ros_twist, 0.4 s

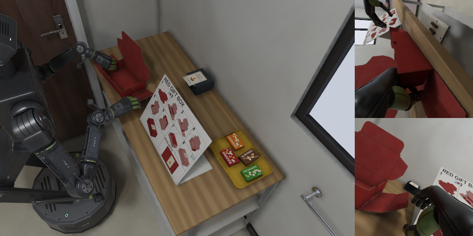R 451 -70 86, 52 27 -81, 81 13 57, 51, tips 15 13 125, 21 79 126, 4 80 125, -12 79 122, -27 81 109. L 488 309 31, 73 18 -66, -23 97 0, 0, tips 16 -43 124, 16 -54 125, 7 -45 63, -10 -43 56, -22 -42 51. Base. Camera 234 -984 1188, 29 54 -79, 90 -44 3

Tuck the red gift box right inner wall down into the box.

right_twist: {linear: {x: 0.028, y: 0.030, z: -0.102}, angular: {x: 0.14, y: -0.19, z: -0.05}}
right_gripper: {position: 0.039}
right_thumb: {thumb_x: 0.000, thumb_y: 0.012, thumb_z: -0.001}
right_index: {index_x: 0.000, index_y: -0.009, index_z: -0.001}
right_middle: {middle_x: 0.000, middle_y: -0.002, middle_z: 0.000}
right_ring: {ring_x: 0.000, ring_y: -0.002, ring_z: 0.000}
right_little: {little_x: 0.000, little_y: 0.000, little_z: 0.000}
left_twist: {linear: {x: 0.000, y: 0.000, z: 0.000}, angular: {x: 0.00, y: 0.00, z: 0.00}}
left_gripper: {position: 0.000}
left_thumb: {thumb_x: 0.000, thumb_y: 0.000, thumb_z: 0.000}
left_index: {index_x: 0.000, index_y: 0.000, index_z: 0.000}
left_middle: {middle_x: 0.000, middle_y: 0.000, middle_z: 0.000}
left_ring: {ring_x: 0.000, ring_y: 0.000, ring_z: 0.000}
left_little: {little_x: 0.000, little_y: 0.000, little_z: 0.000}
cmd_vel: {linear: {x: 0.000, y: 0.000}, angular: {z: 0.000}}
